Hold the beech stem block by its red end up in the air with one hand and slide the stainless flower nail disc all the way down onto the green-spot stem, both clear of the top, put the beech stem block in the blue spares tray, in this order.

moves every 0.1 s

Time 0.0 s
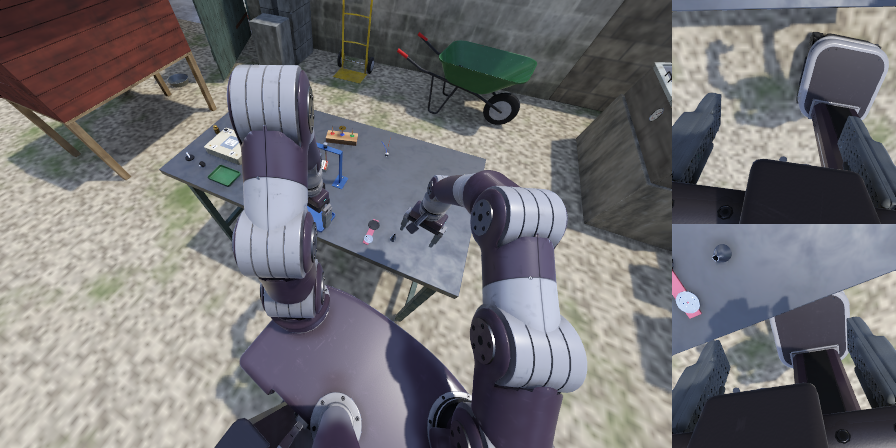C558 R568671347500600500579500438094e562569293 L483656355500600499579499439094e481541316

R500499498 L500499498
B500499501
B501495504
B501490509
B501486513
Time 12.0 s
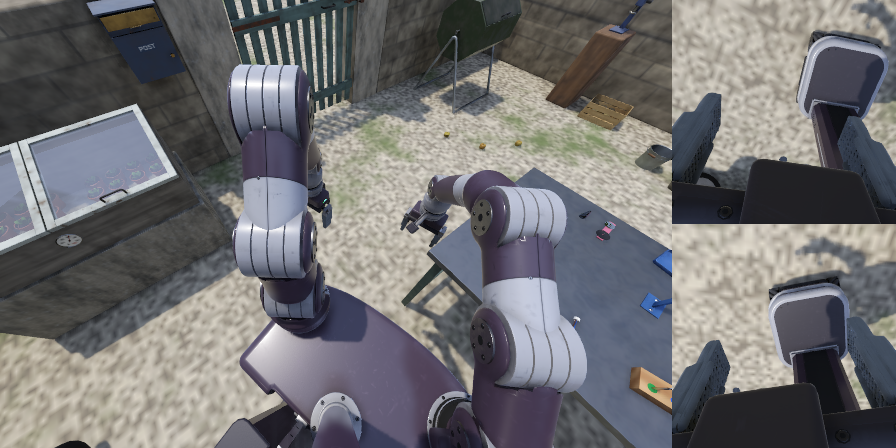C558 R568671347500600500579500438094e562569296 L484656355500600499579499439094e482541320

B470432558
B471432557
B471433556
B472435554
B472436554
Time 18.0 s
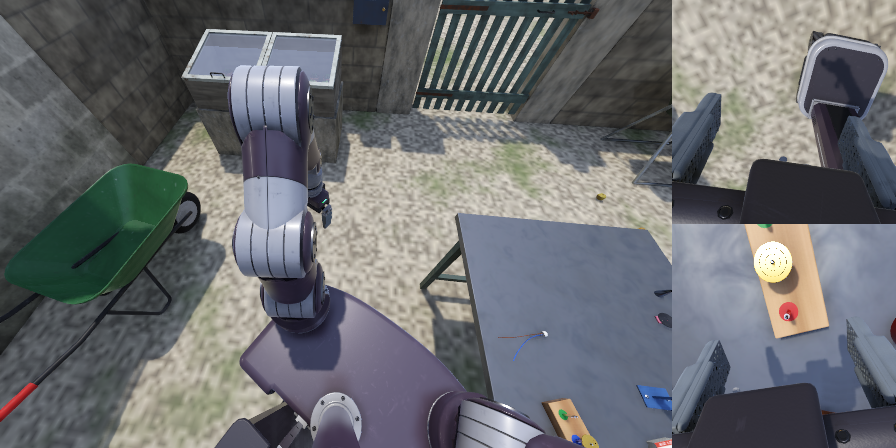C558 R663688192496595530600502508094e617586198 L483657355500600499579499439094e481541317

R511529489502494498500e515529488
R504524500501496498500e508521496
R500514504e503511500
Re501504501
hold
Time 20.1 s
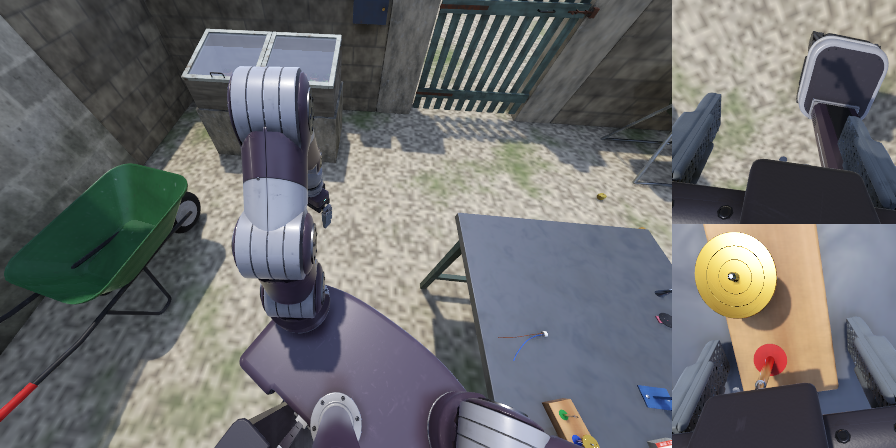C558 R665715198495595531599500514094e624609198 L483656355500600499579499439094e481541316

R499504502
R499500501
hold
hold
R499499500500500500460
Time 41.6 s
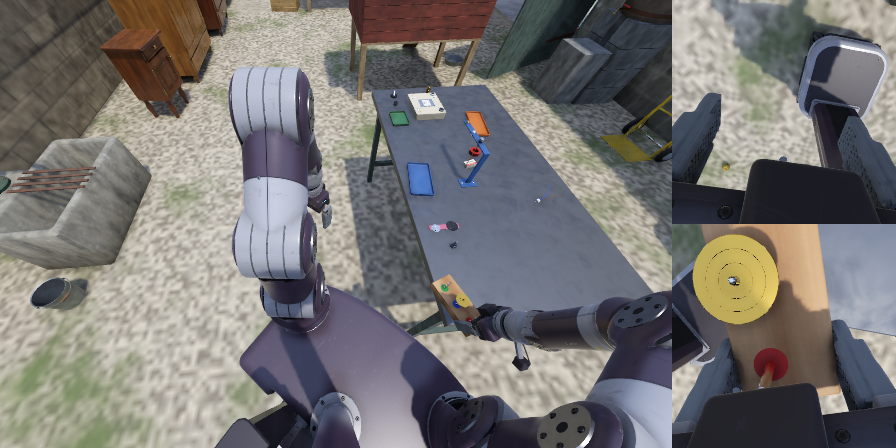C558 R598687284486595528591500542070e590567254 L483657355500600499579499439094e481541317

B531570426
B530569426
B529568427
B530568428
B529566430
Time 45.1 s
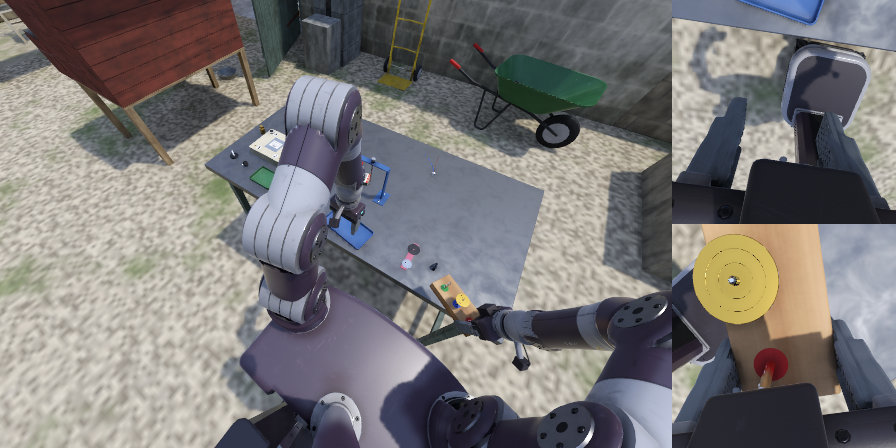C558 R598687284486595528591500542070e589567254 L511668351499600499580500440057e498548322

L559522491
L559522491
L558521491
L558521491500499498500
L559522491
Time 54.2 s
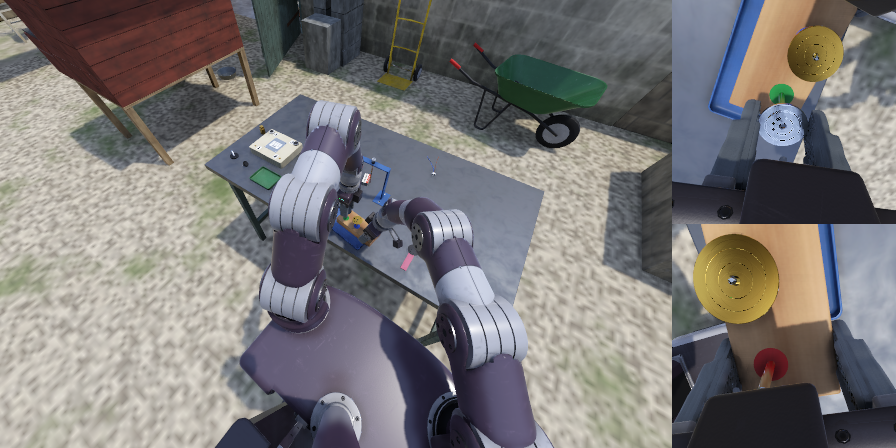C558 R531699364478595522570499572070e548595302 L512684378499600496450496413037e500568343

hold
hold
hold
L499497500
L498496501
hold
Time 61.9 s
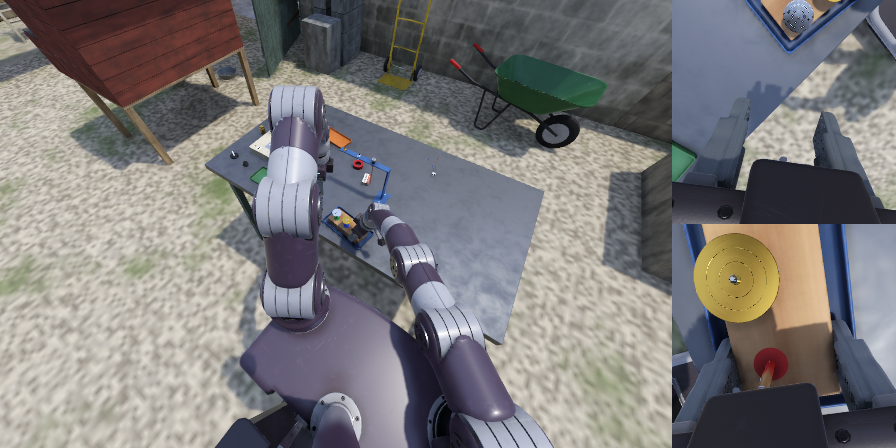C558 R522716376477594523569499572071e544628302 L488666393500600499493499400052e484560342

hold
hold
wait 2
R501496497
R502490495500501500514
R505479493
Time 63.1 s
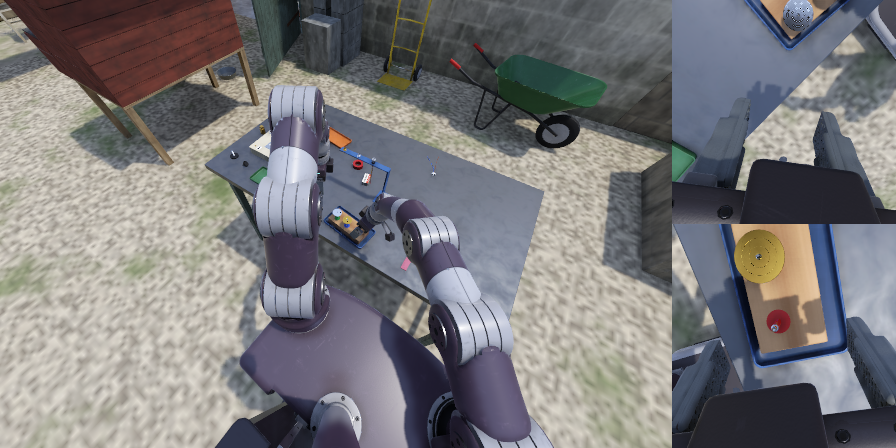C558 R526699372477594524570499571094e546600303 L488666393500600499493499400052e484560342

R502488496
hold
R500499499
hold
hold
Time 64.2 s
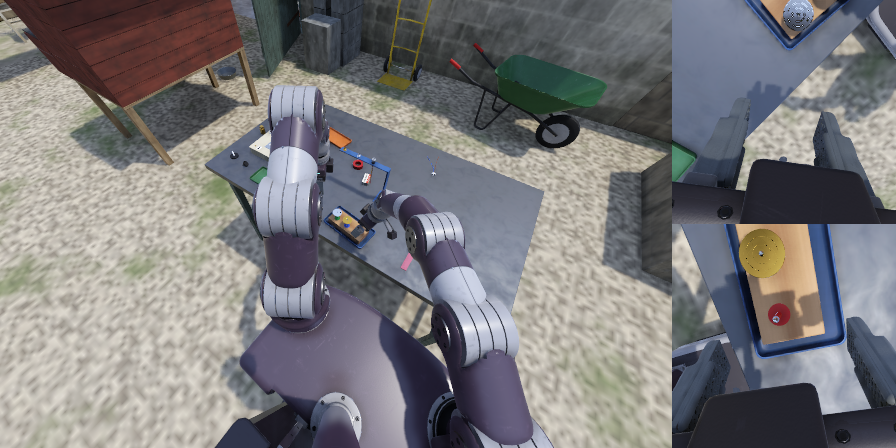C558 R526695371477594523570500571094e546598303 L488666393500600499493499400052e484560342

done
